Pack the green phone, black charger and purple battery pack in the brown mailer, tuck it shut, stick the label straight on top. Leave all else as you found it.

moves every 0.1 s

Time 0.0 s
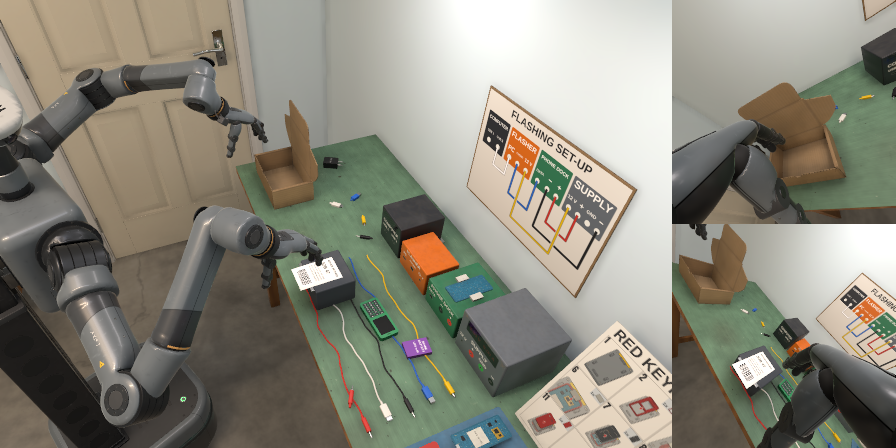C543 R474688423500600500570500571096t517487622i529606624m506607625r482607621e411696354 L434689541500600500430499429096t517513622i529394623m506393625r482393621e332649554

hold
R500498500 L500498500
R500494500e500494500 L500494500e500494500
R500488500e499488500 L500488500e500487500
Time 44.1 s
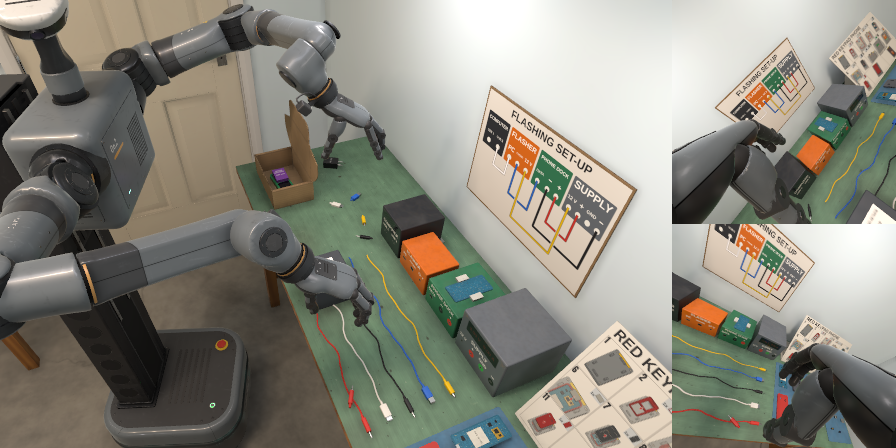C543 R500666380500600500600500505059t517509624i527585625m506585625r484585621e392611342 L509645470500600500401500490096t517512622i529395624m506394625r482394621e442604545

L497515544500486500500t500489501i499511501m500512500r501512500
L496516549500484500500t500489501i499512500m500512500r501512500
L496517551500484500500t500495500i500502500m500499500r501506500
L496518551500484500500t500490501i500505501m500502500r500505500
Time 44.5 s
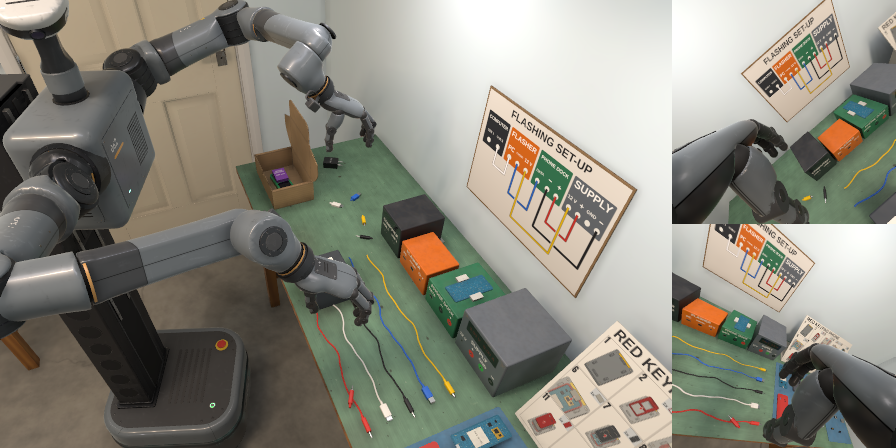C543 R500666381500600500600500505059t517509624i527585625m506585625r484585621e392611342 L507653491500600500406500467080t517501624i528406625m506403625r483407621e436606557

L496517550500484500500t500498500i500503500m500503500r500502500
L497517550501484501500t500497500m500505500r500503500
L497517550501484501500m500505500
L496517550500484500500t500490500i500504500
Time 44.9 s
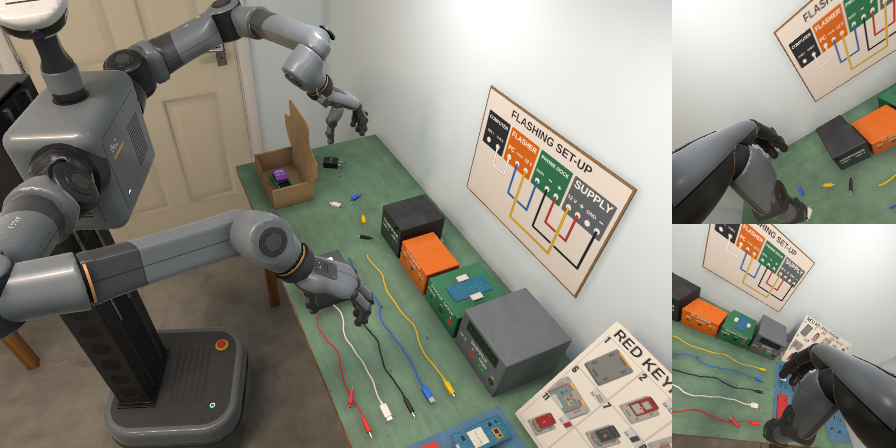C543 R500666381500600500600500505059t517509624i527585625m506585625r484585621e392611342 L505660513500600500416500446071t517496624i528410625m506409625r484410621e429608568

L496518550500483500500t500500499i500501500m500502500
L496518550500483500500t500502500i500499500
L496519550501484500500i500498500
L495520549501484500500t500502500
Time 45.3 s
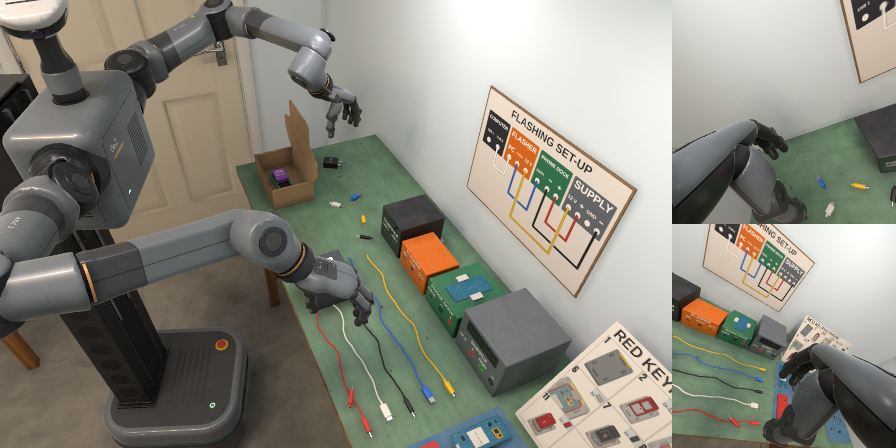C543 R500666381500600500600500505059t517509624i527585625m506585625r484585621e392611342 L503669535500600500432500426070t517497624i527410625m506410625r484410621e422610576

L495523547500484500500
L494526546500483500500
L493529544500483500500
L492532542500484500500
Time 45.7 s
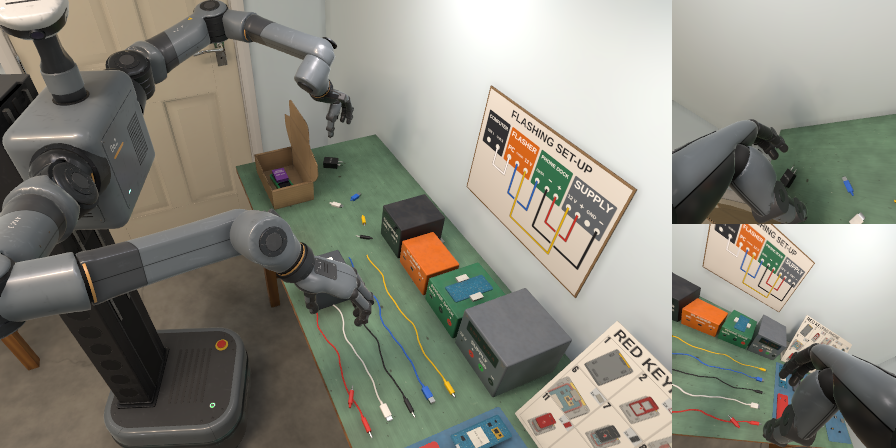C543 R500666381500600500600500505059t517509624i527585625m506585625r484585621e392611342 L501679552500600499450500413070t517496624i527410625m506410625r484410621e416614581

L491533540500484500500
L490535539501484500500
L490536539501483500500
L491536537500484500500
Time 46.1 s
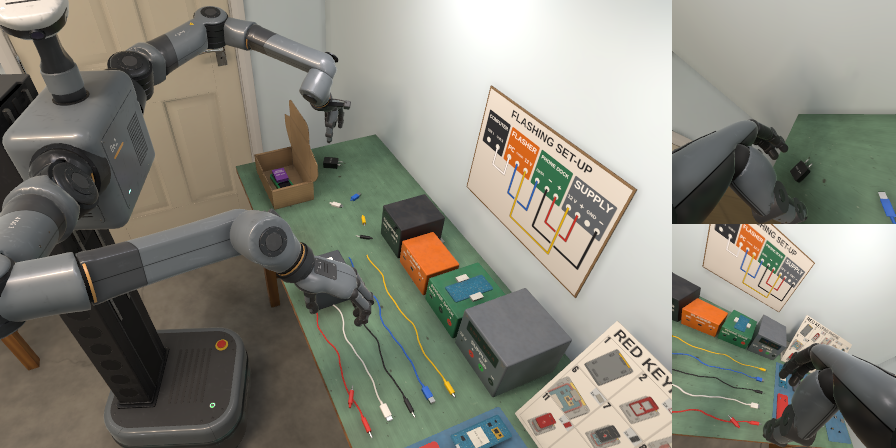C543 R500666381500600500600500505059t517509624i527585625m506585625r484585621e392611342 L497694569500600500473500404070t517496624i527410625m506410625r484410621e414618583

L490536537500484500500
L490536538500484500500
L490535538500484500500
L491534536500485500500
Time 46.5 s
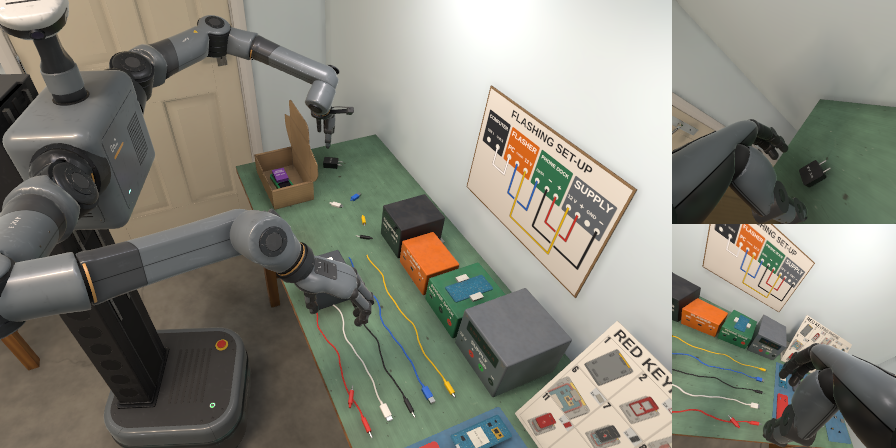C543 R500666381500600500600500505059t517509624i527585625m506585625r484585621e392611342 L492709586500600500497500400070t517496624i527410625m506410625r484410621e413625584

L492529531500487500500
L494521523501490499500
L497511512501495499500
L499503503500498500500
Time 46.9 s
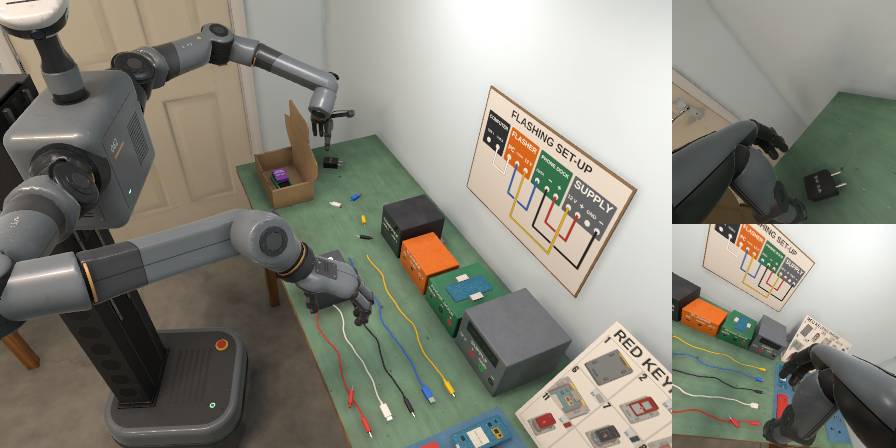C543 R500666381500600500600500505059t517509624i527585625m506585625r484585621e392611342 L490719596500600500512500401070t517496624i527410625m506410625r484410621e414630583

hold
hold
L500500500
Le504492498
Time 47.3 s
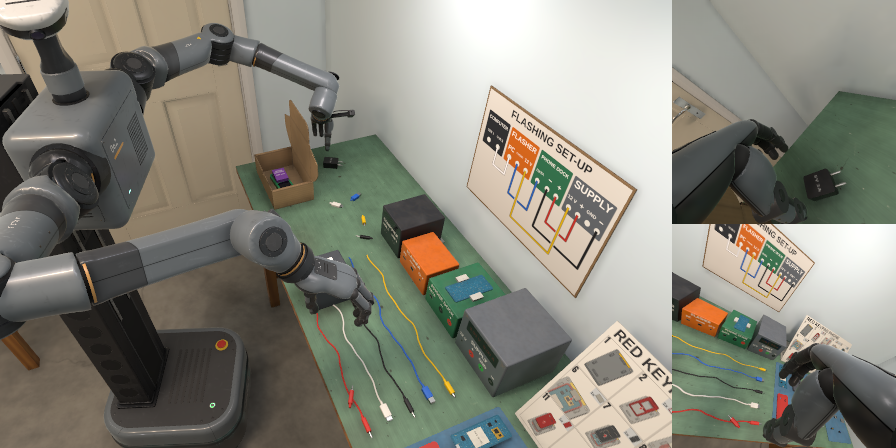C543 R500666381500600500600500504059t517509624i527585625m506585625r484585621e392611342 L490719596500600500513500401070t517496624i527410625m506410625r484410621e415630583

Le506487497
Le507488496
Re500500500 L500500499e506489496
Le505489495
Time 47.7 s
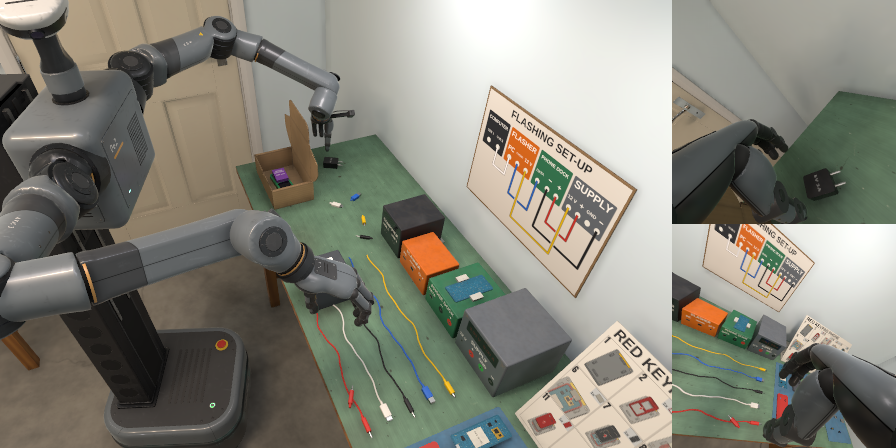C543 R500666381500600500600500505059t517509624i527585625m506585625r484585621e392611342 L490719596500600500513500401070t517496624i527410625m506410625r484410621e417625581

hold
hold
hold
hold
L504513502
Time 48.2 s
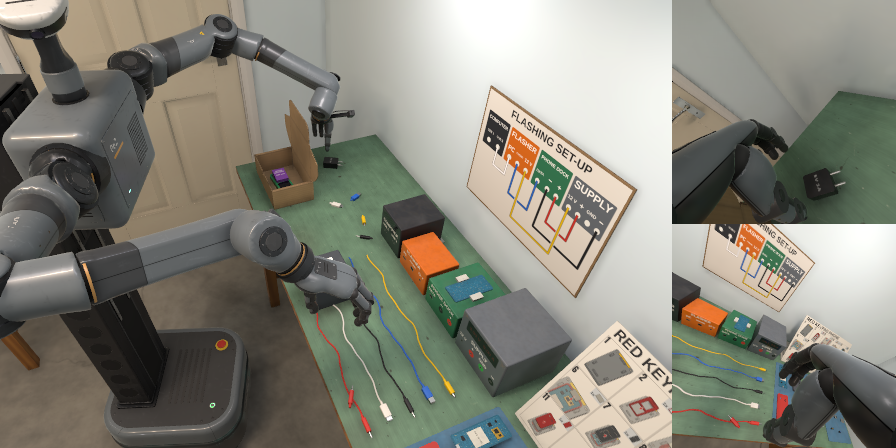C543 R500666381500600500600500505059t517509624i527585625m506585625r484585621e392611342 L490719596500600500513500401070t517496624i527410625m506410625r484410621e418623580

L508527504
L509535504
L508536504
L504533502
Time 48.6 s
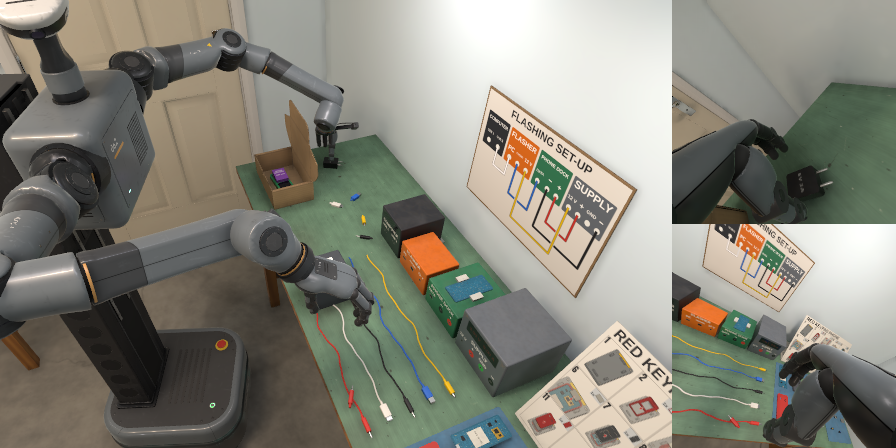C543 R500666381500600500600500504059t517509624i527585625m506585625r484585621e392611342 L493733598499600500513500401070t517496624i527410625m506410625r484410621e424633575

L501526501
L499515500
hold
L500500500
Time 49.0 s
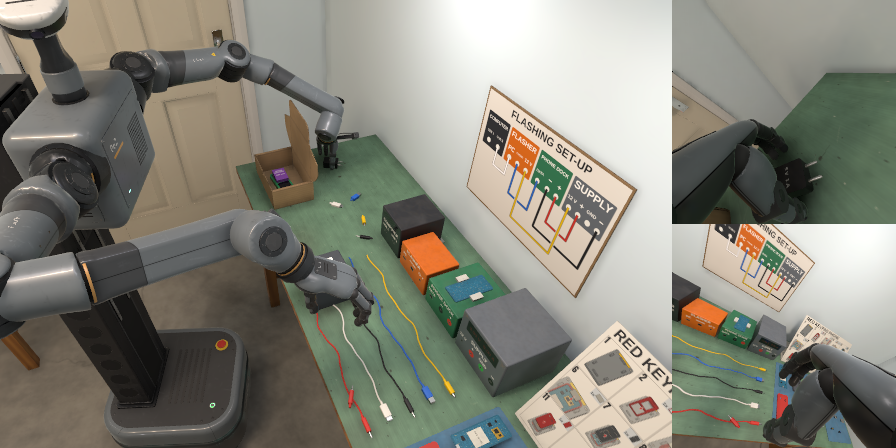C543 R500666381500600500600500505059t517509624i527585625m506585625r484585621e392611342 L493740598500600500512500401070t517496624i527410625m506410625r484410621e425638573

hold
L500500500
L500502500
L500504500
L500506500
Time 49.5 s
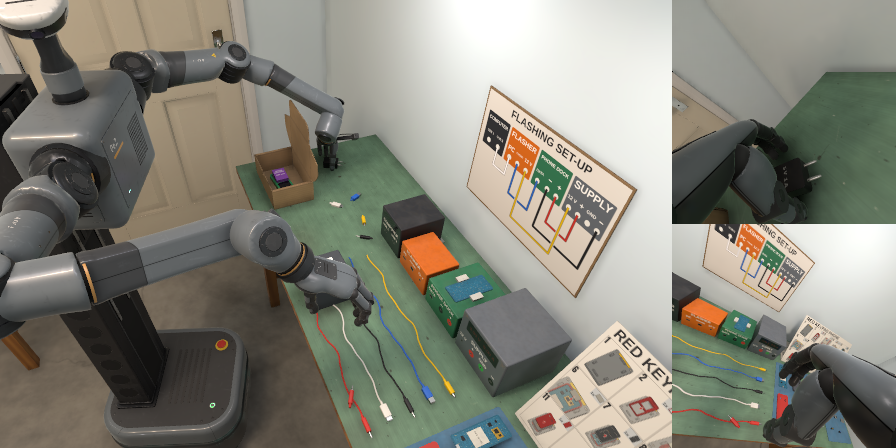C543 R500666381500600500600500505059t517509624i527585625m506585625r484585621e392611342 L494741598500600500513500401070t517496624i527410625m506410625r484410621e426639572

L500506500
L500506500
L500505500
L500499499
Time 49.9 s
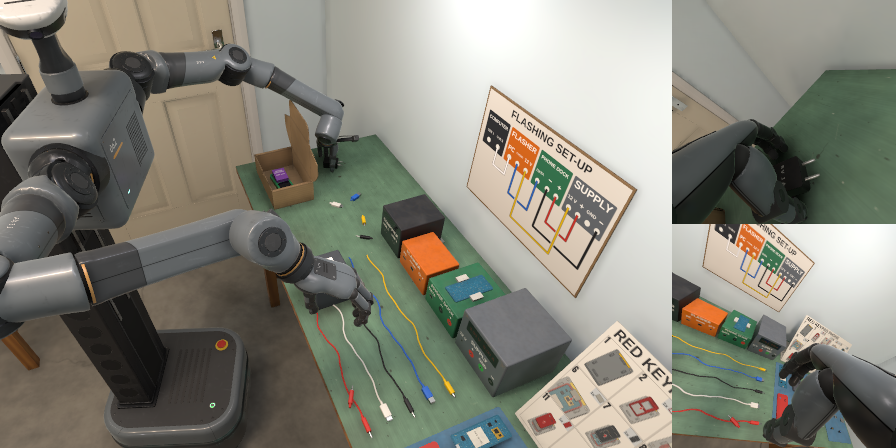C543 R500666380501600500600499505059t517509624i527585625m506585625r484585621e392611342 L493742598500600500513500401070t517496624i527410625m506410624r484410621e426640571

L500499500
hold
hold
hold
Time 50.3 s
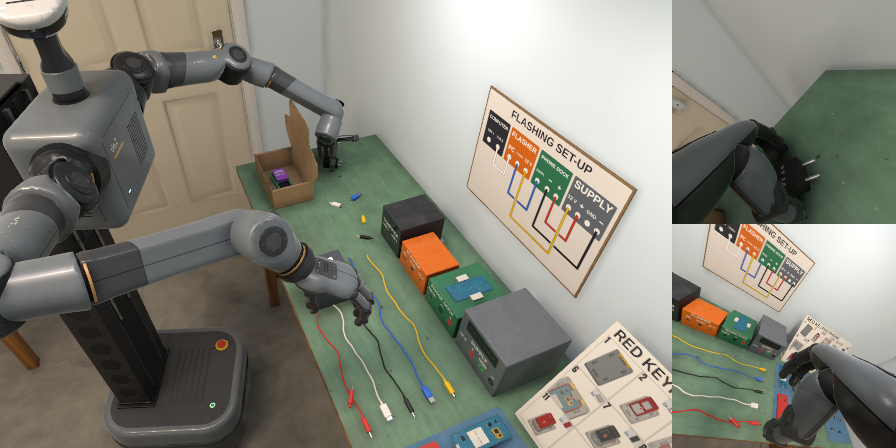C543 R500666381500600500600500505059t517509624i527585625m506585625r484585621e392611342 L494742598500600500513500401070t517496624i527410625m506410625r484410621e426640572

hold
Lt500495500i500505500m500505500r500505500
Lt500489500i499510500m500511500r501510500
Lt500488500i499511500m500512500r501512500
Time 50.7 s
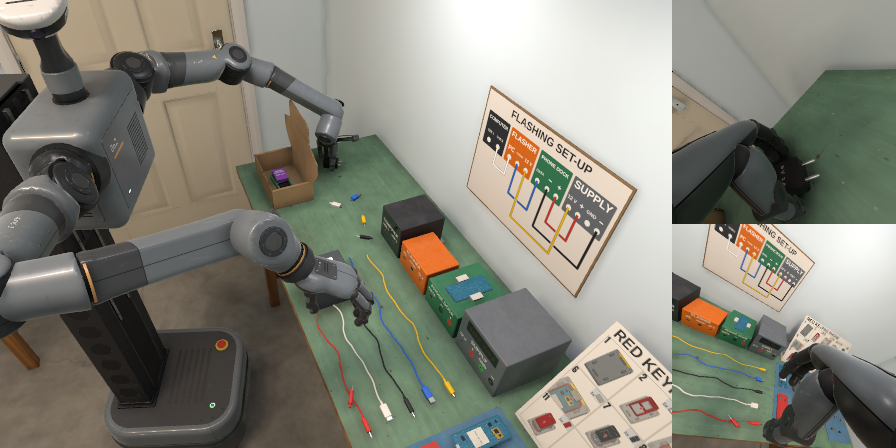C543 R500666381500600500600500505059t517509624i527585625m506585625r484585621e392611342 L494742598500600500513500401061t517492624i527415625m506414625r484415621e426640572

Lt500489500i499512500m500512500r501512500
Lt500490500i499512500m500512500r501512500
Lt500491500i499511500m500511500r501510500
Lt500503500i499506500m500500499r500505500
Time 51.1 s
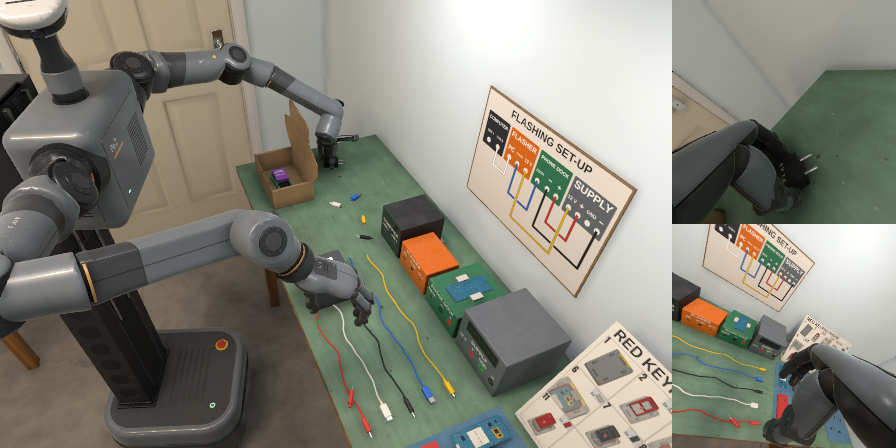C543 R500666381500600500600500505059t517509624i527585625m506585625r484585621e392611342 L494742598500600500513500401036t517481624i526430625m506428625r485430621e426640572

Lt500498499i500502499m500502499r500505500
Lt501486497i500505498m500504498
Lt502475494i499510497m500507498
Lt502474494i499512497m500508498
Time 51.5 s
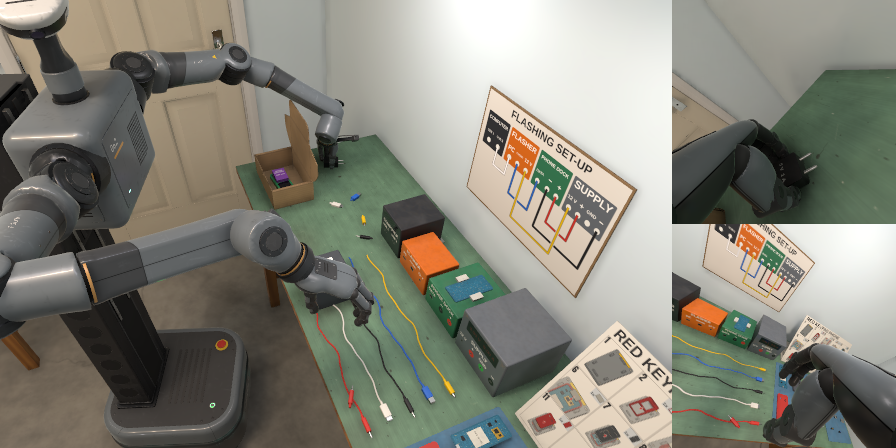C543 R500666381500600500600500505059t517509624i527585625m506585625r484585621e392611342 L494742598500600500512500401033t517479623i526431624m506428624r486434621e426640572

Lt502475494i499514497m500510498r500501500
Li499515496r500502500
Lm500511497
hold
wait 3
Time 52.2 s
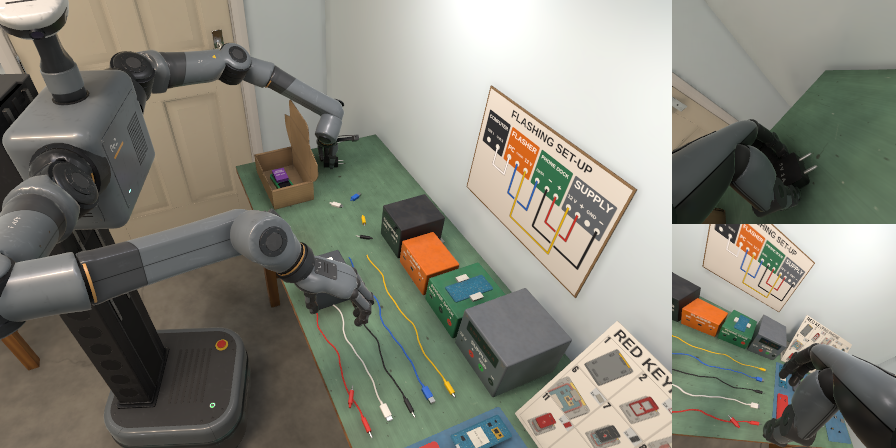C543 R500666381500600500600500505059t517509624i527585625m506585625r484585621e392611342 L494742598500600500513500401033t517479623i526431625m506428625r486436621e426640572

L499482500
L500464499
L501451494
L502449486500502500500
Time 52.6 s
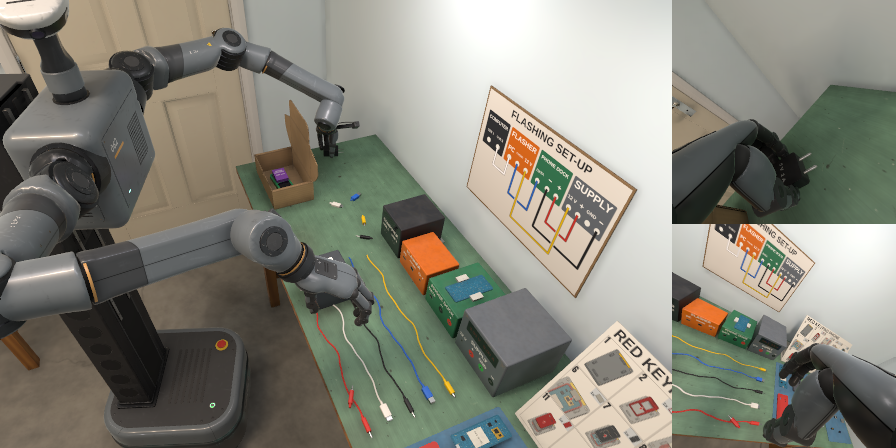C543 R500666381500600500600500505059t517509624i527585625m506585625r484585621e392611342 L494729597500600500512500401033t517479623i526431625m506428625r486436621e423631576

L505455474500507500500
L507463462500512501500
L508468454500514501500
L509470452500513500500
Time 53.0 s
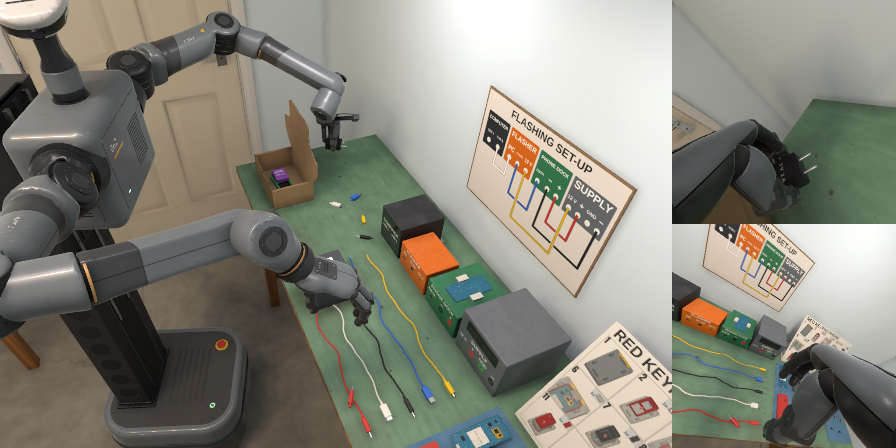C543 R500666381500600500600500504059t517509624i527585625m506585625r484585621e392611342 L497711579500600500495500400033t517479623i526431625m506428625r486436621e421621578

L509471452500513500500
L509471452500513500500
L509471452500513501500
L508472452500514501500
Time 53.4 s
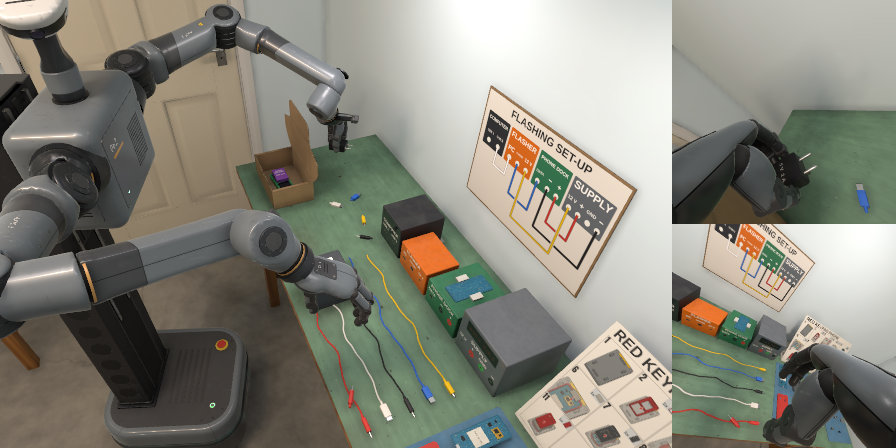C543 R500666381500600500600500504059t517509624i527585625m506585625r484585621e392611342 L501698558500600500475500403033t517479623i526431625m506428625r486436621e424615575

L505473452500514500500
L499473452500514500500t503477494i499514497
L487477454500516500500
L474482458500517500500e494484501
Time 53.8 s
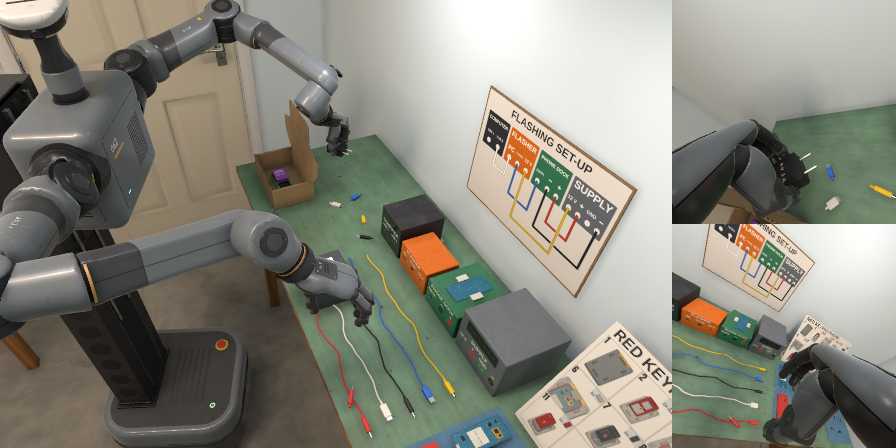C543 R500666381500600500600500504059t517509624i527585625m506585625r484585621e392611342 L500689540500600501456501410033t517479623i526431625m506428625r486436621e425610572

L461489466500516500500
L453497474500515501500
L449506486500515501500t502478494i499513496m500510497
L450512497499516500500t502479495i499512496
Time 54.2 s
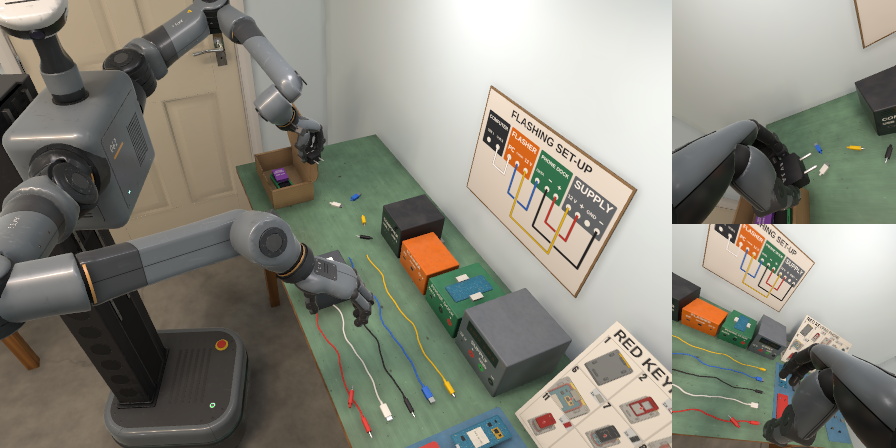C543 R500666380500600500600500505059t517509624i527585625m506585625r484585621e392611342 L478688528501600501434501425033t517479623i526431625m506428625r486436621e418605577

L455522513499517501500
L463529527500517501500i499512497m500509497
L472532536501515501500t502478494m500510497
L479533540500514500500
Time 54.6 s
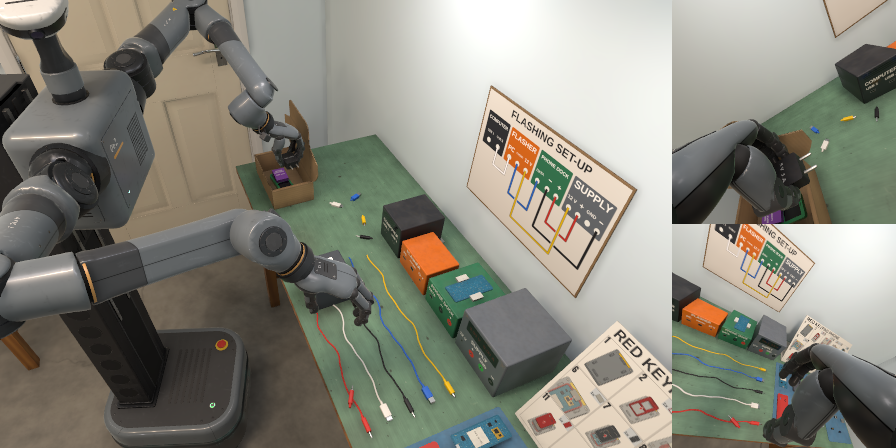C543 R500666381500600500600500505059t517509624i527585625m506585625r484585621e392611342 L463700540500600501418500443033t517479623i526431625m506428625r486436621e400607588

L482534541500513500500
L483532540500513501500
L486527535500511500500
L489520527500508500500
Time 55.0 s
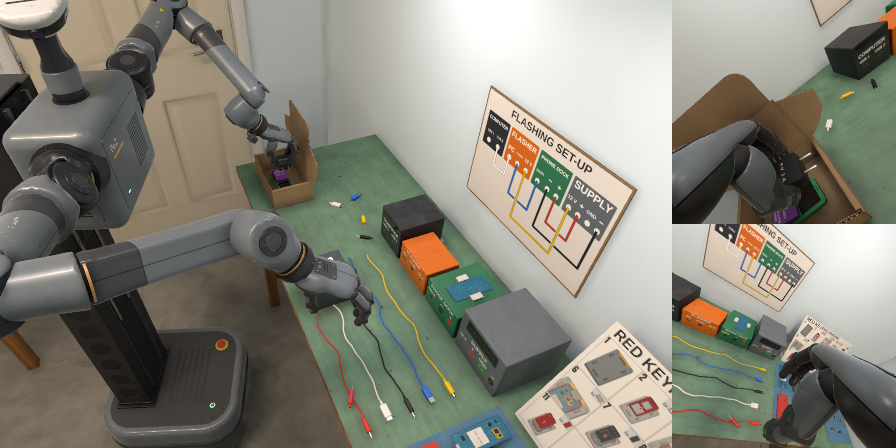C543 R500666381500600500600500505059t517509624i527585625m506585625r484585621e392611342 L456713555500600500409500459033t517479623i526431625m506428625r486436621e383608592

L494511515
hold
hold
L500500499
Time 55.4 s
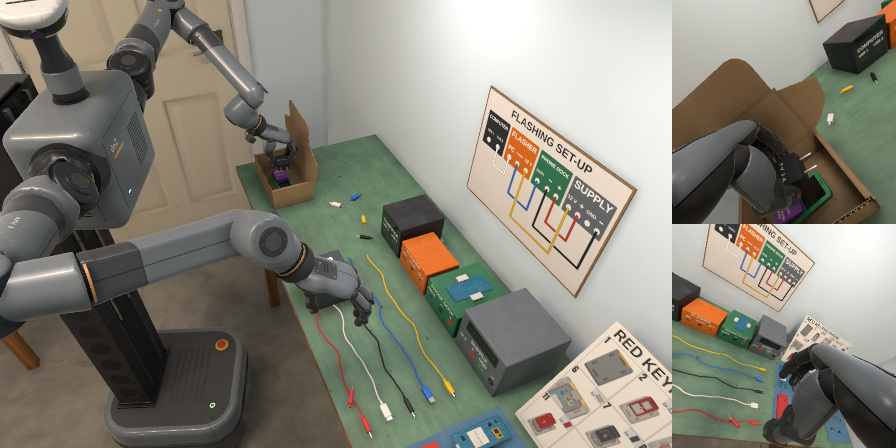C543 R500666381500600500600500504059t517509624i527585625m506585625r484585621e392611342 L455714558500600500408500461033t517479623i526431625m506428625r486436621e381608592

hold
L500502500
L501512501
L503524502500501500500
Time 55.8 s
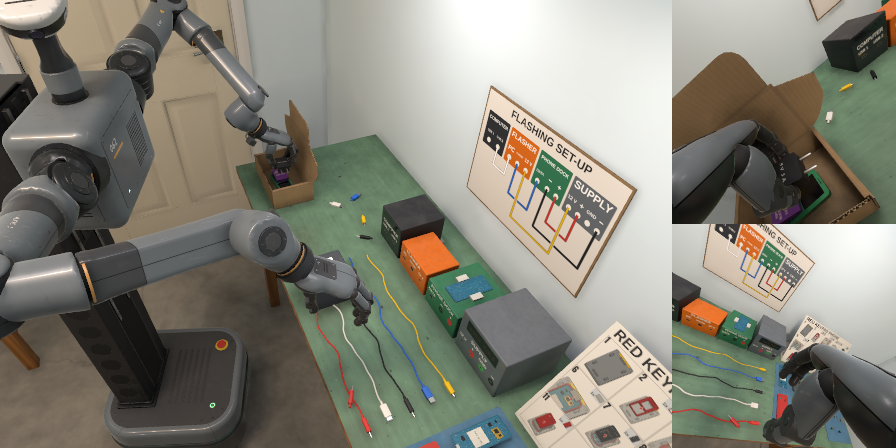C543 R500666381501600500600499505059t517509624i527585625m506585625r484585621e392611342 L455718558500600500408500461033t517479623i526431625m506428625r486436621e383609592

L503533502e527512498
L502537501e530515497
L501532500
L499524500
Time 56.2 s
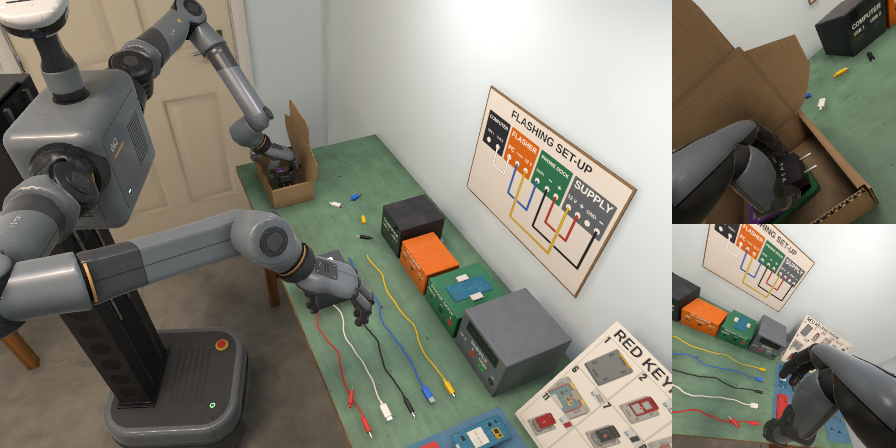C543 R500666381500600500600500504059t517509624i527585625m506585625r484585621e392611342 L456733558499600500408499461033t517479623i526431625m506428625r486436621e394615591

L499518500
L499515500t501483497i499510498m500508498
L500509500t500494499i500503499m500503499
Lt500501500i500499500m500499500r500498501
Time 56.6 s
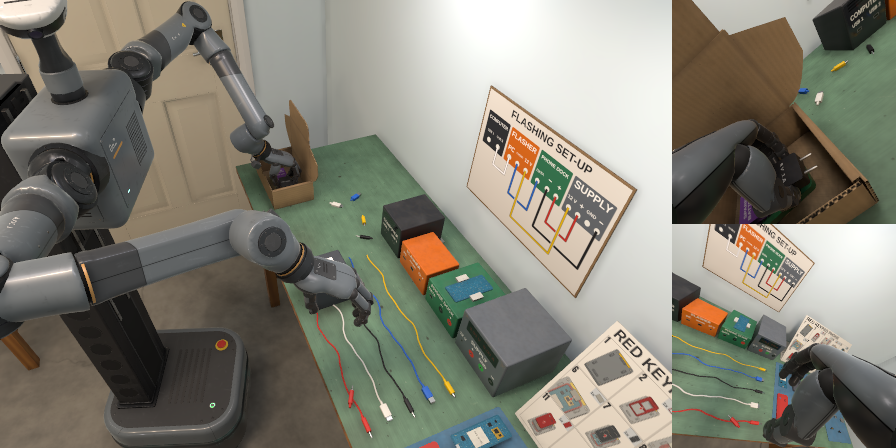C543 R500666380501600500600499505059t517509624i527585625m506585625r484585621e392611342 L456737559500600501408501461034t517480624i526431625m506428625r486438620e398618591

Lt500501500i500498500r500497501
Lt500501500i500498500m500498500r500496501
Lt500502500i500498500m500498500r500494502
Lt500505500i501493500m500494500r499489502
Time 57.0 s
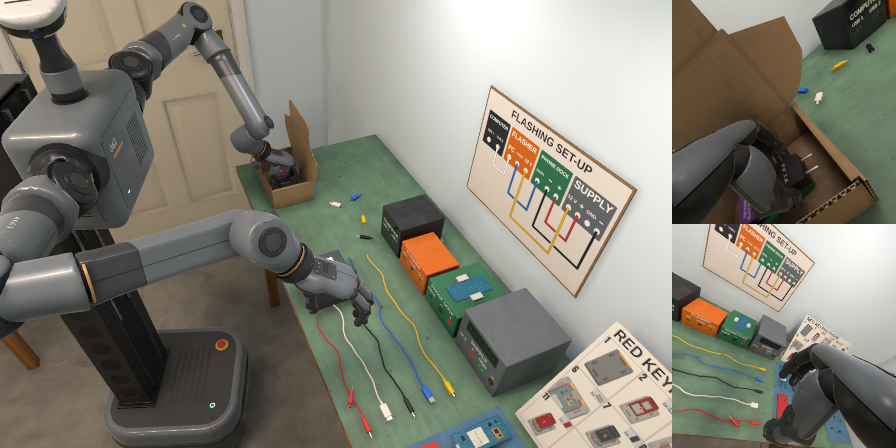C543 R500666381500600500600500505059t517509624i527585625m506585625r484585621e392611342 L456737559500600501408501461039t517482624i526428625m506425625r486437619e398619590

Lt500505500i501493500r498480502
Lt500503500r498478502
Lr498479502
Lr499483502
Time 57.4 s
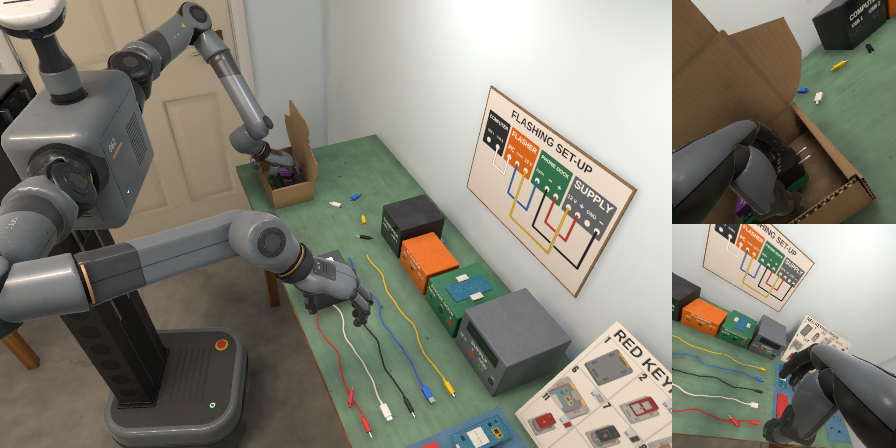C543 R500666380501600500600499505059t517509624i527585625m506585625r484585621e392611342 L456737558500600501408501461049t517486624i526421625m506421625r484417621e398619591

Lr499489501
Lr500501500
Lr501507500
Lr501509500
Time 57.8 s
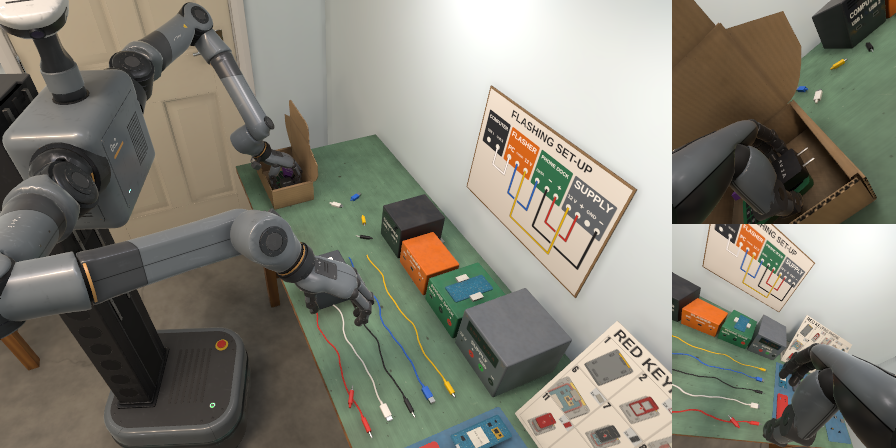C543 R500666381500600500600500505059t517509624i527585625m506585625r484585621e392611342 L456738558500600500408500461049t517486624i526421625m506421625r484416621e398619590

hold
Lr500504500
hold
L500497500
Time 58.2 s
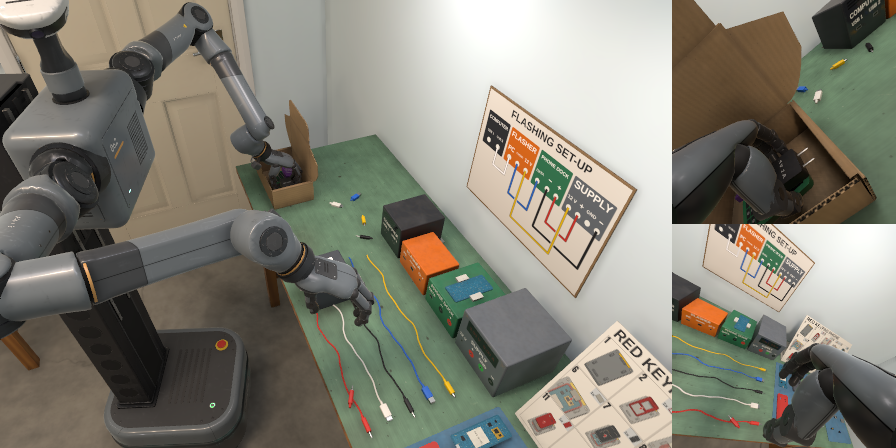C543 R500666381500600500600500504059t517509624i527585625m506585625r484585621e392611342 L456738558500600500408500461049t517486624i526421625m506421625r485421621e398619590

L500485500
L499471500
L497460499
L496457498
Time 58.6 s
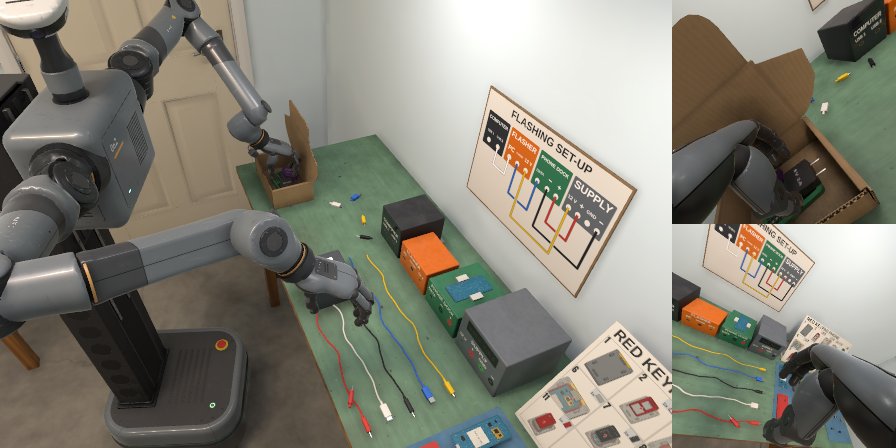C543 R500666381500600500600500505059t517509624i527585625m506585625r484585621e392611342 L456724558500600500408500461049t517486624i526421625m506421625r485421621e390613592

L494463498500500500500
L493473498
L496486498
L499496499
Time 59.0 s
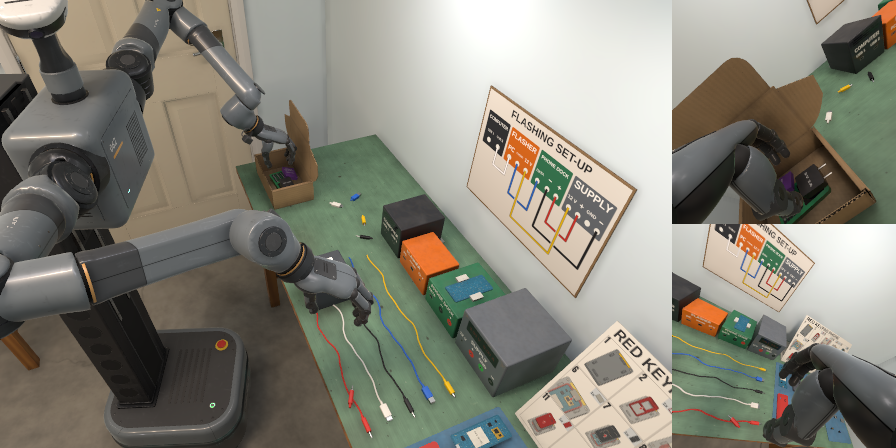C543 R500666381500600500600500505059t517509624i527585625m506585625r484585621e392611342 L453714557500600500408500461049t517486624i526421625m506421625r485421621e380608592

hold
hold
L500500500
B498500504
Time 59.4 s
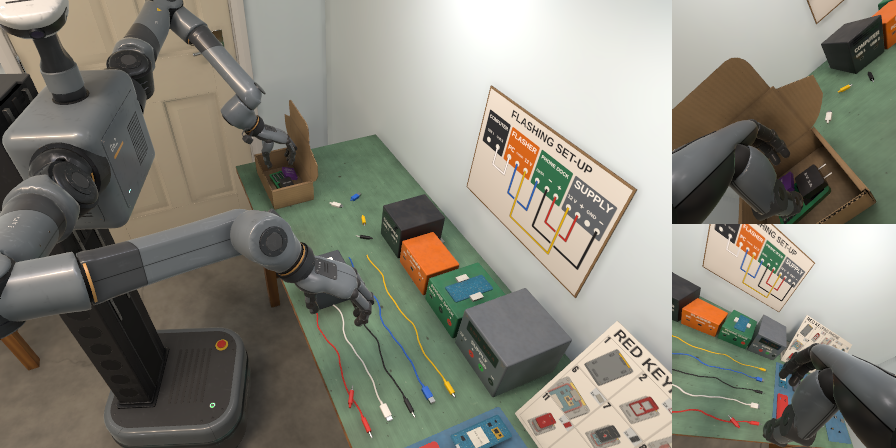C543 R500666381500600500600500505059t517509624i527585625m506585625r484585621e392611342 L454714557500600500408500461049t517486624i526421625m506421625r485421621e380608592

B496500512
B493500521
B489500530
R499499502 B486500537
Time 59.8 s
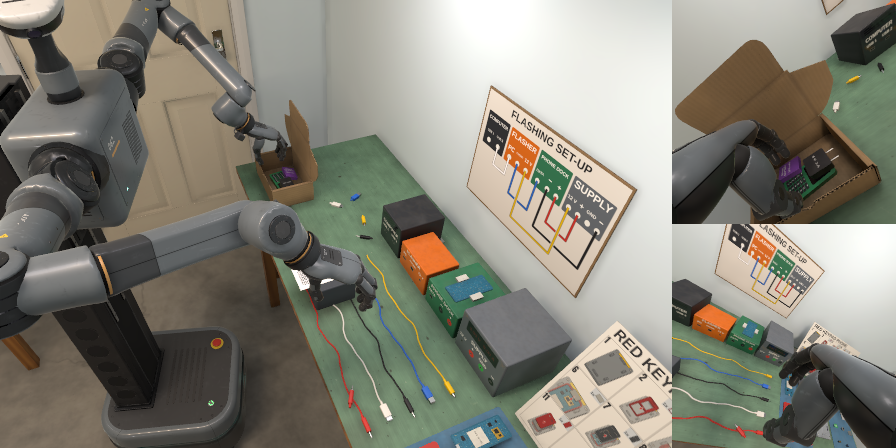C543 R502666390500600500599500511059t517509624i527585625m506585625r484585621e396611344 L444715563500600500411500455049t517486624i526421625m506421625r485421621e370608593

L498499501 B483499545
B480499552
R500499501 B478499558
L499500500 B476499562
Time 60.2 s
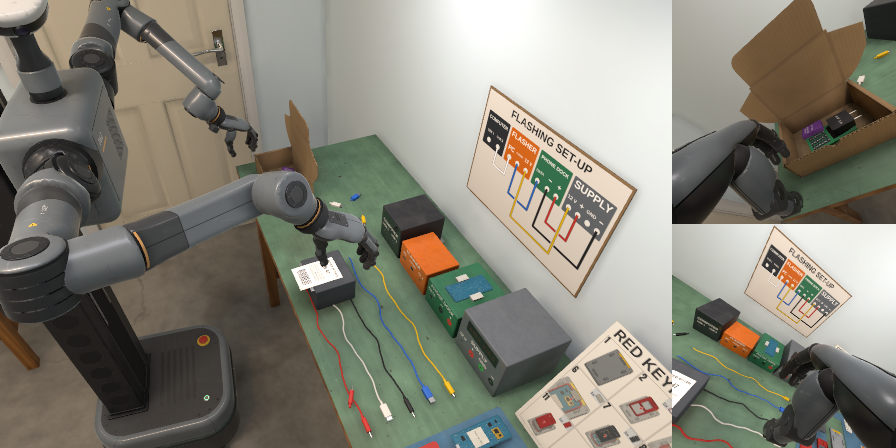C543 R503666411500600500597500525059t517509624i527585625m506585625r484585621e406611351 L422714574500600500418500443049t517486624i526421625m506421625r485421621e342608593

L499500500 B474498568
R499500500 B472498573
B471498576
B470498579
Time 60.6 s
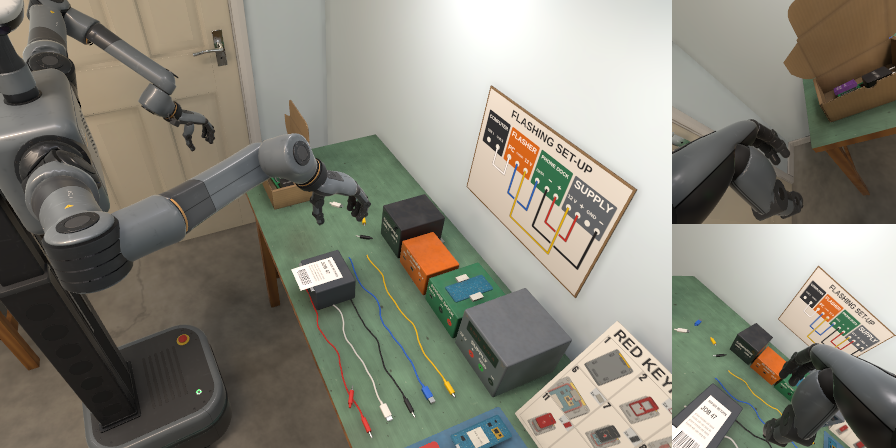C543 R499666446500600500588500548059t517509624i527585625m506585625r484585621e418611362 L380715584500600500434500425049t517486624i526421625m506421625r485421621e303608585

L499499500 B469497582
R500500500 B469497583
B468497582
L500500499 B469497580
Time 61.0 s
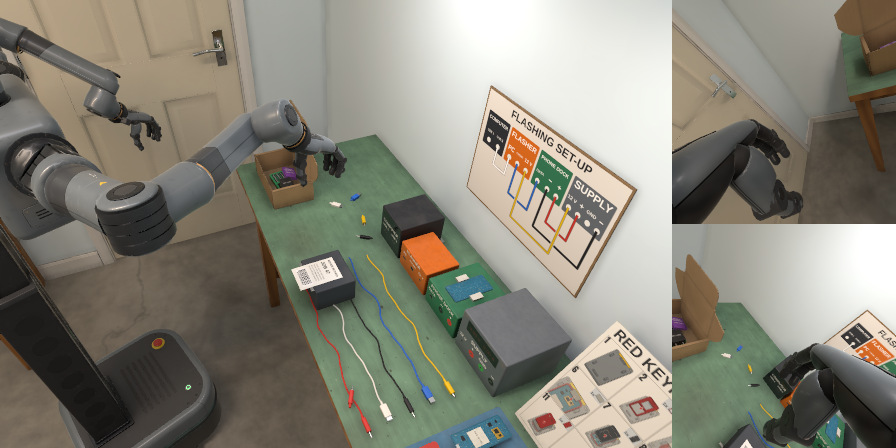C543 R486666481500600500573500568059t517509624i527585625m506585625r484585621e429612379 L335714585500600500455500411049t517486624i526421625m506421625r485421621e261607565

B469497579
B470497577
B471498573
R501500499 B473498569
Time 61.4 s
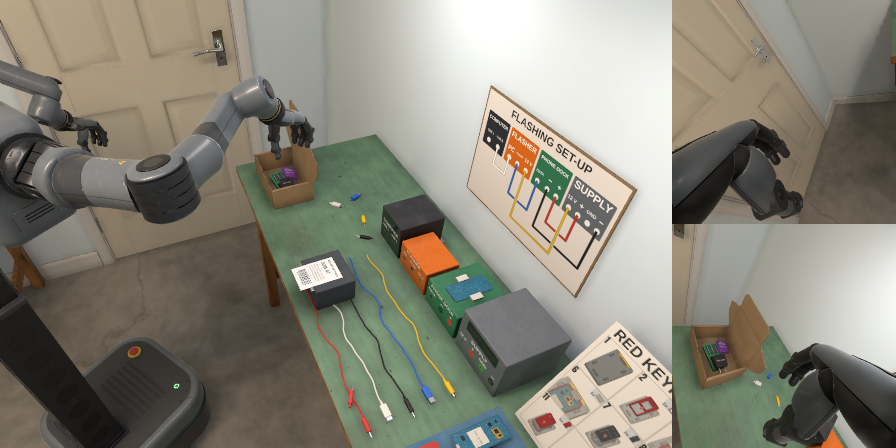C543 R466666508500600500555500583059t517509624i527585625m506585625r484585621e434612396 L296714574500600500477500403049t517486624i526421625m506421625r485421621e228607538

B475498566
B477498562
B479498555
L501500500 B481498547
